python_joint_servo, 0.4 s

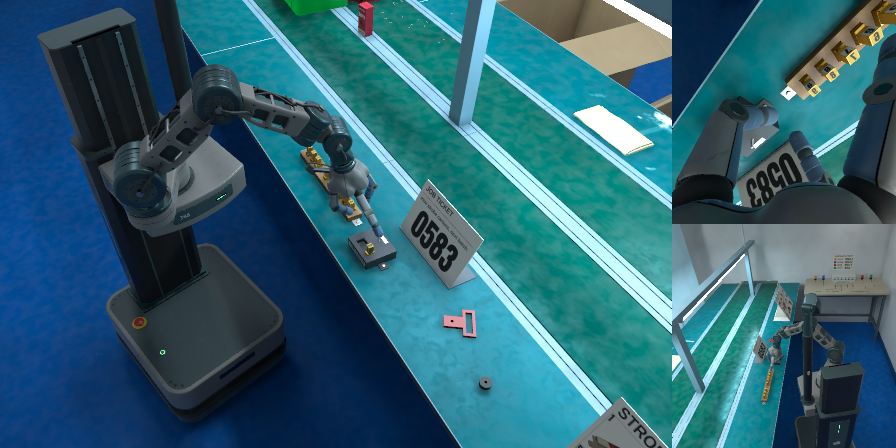R joints 37 -97 39 89 -4 38 -11, 423 351 840, 7 24 -97, 25 94 25, 26, tips 0 -23 157, 124 0 138, 0 23 158, -124 0 138. Torso joints 550. Base. Camera 1215 -432 1935, -51 46 -72, 66 75 0
arm.servo_j([0.639, -1.697, 0.685, 1.551, -0.075, 0.657, -0.200])
arm.gripper.move(0.026)
arm.move_thumb(0.000, -0.023, 0.157)
arm.move_index(0.124, 0.000, 0.138)
arm.move_middle(0.000, 0.023, 0.158)
arm.move_ring(-0.124, 0.000, 0.138)
torso.move(0.550)
base.move(0.000, 0.000, 0.000)

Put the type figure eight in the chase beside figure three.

arm.servo_j([0.380, -1.654, 0.780, 1.416, 0.000, 0.932, -0.036])
arm.move_index(0.123, 0.000, 0.139)
torso.move(0.552)
